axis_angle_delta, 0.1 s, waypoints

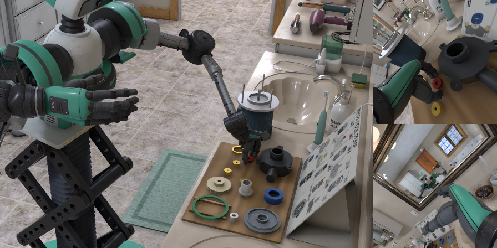R 425 -334 585, 31 95 -4, 95 -31 6, 96, tips 15 -12 123, 21 106 124, 4 106 125, -13 107 122, -28 104 102. L 470 368 24, 0 3 -100, -5 -100 -3, 42, tips 15 -18 124, 24 -75 125, 6 -76 125, -10 -41 66, -21 -40 59. Base. Camera 1015 -1106 1077, -41 75 -51, 87 50 4

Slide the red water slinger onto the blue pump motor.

right position: 0.1 0.0 0.0; rotation: -0.30 0.24 0.92 0.3
left position: 0.0 0.1 -0.2; rotation: 0.53 0.31 -0.79 0.9; gripper: 3.2; thumb: 0.0 -0.5 0.0; index: 0.0 0.5 0.0; middle: 0.0 0.5 0.0; ring: 0.0 0.0 0.0; little: 0.0 0.0 0.0
base: 0.0 -0.1 -0.1
